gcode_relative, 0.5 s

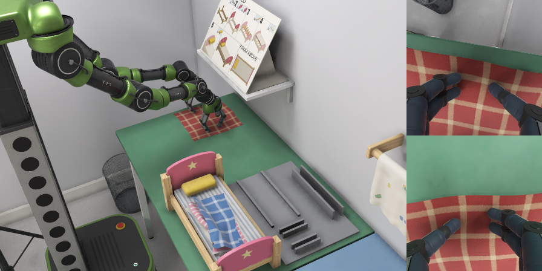R 666 22 13, -2 0 -100, -100 -2 2, 39, tips 0 -29 145, 12 27 146, -12 28 147. L 665 201 13, -2 0 -100, 100 9 -2, 39, tips 0 29 146, 12 -27 147, -12 -27 147. Base. Camera 30 -1582 1292, 27 75 -61, 91 -40 -8

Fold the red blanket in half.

T1 G91 G1 X0.5 Y-0.4 Z-6.0 A0.0 B0.0 C0.0 S39.3
T2 G91 G1 X-0.6 Y0.3 Z-5.9 A0.0 B0.0 C0.0 S39.4
